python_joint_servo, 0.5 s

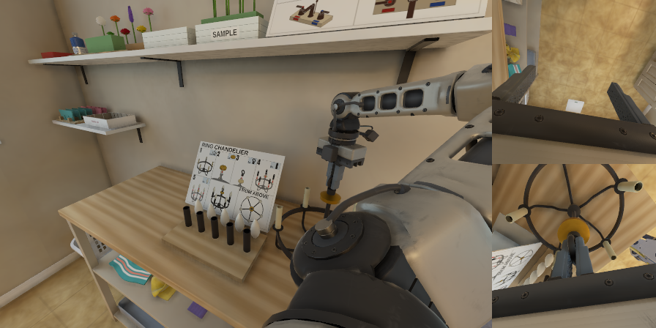R joints 51 141 -71 100 -62 78 88, 93 -615 1116, 0 0 -100, -80 60 0, 7. L joints 149 14 -119 76 -34 98 -130, 398 67 1328, 0 0 -100, 0 100 0, 110. Torso joints 479. Base. Head -62 24. Camera 83 -81 1386, 43 -81 -41, -88 -47 0
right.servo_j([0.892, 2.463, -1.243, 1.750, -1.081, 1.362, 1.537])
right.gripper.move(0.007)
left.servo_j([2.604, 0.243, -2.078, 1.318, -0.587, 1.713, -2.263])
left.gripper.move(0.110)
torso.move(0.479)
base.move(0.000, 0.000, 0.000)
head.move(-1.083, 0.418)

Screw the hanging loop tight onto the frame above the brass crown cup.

right.servo_j([0.711, 2.506, -1.268, 1.738, -0.927, 1.237, 2.389])
right.gripper.move(0.000)
left.servo_j([2.605, 0.241, -2.078, 1.316, -0.586, 1.715, -2.263])
torso.move(0.478)
